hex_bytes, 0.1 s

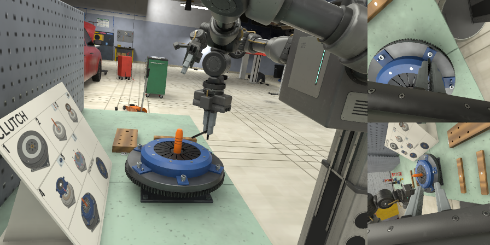R 15 87 1063, -25 58 -77, -15 76 63, 24. L 107 246 762, 2 100 2, 80 0 -60, 5. Base. Camera 406, 3 29 96, 99 -12 0

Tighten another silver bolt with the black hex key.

800800800800800800C8A81A7837F88007F5729FFF800800800
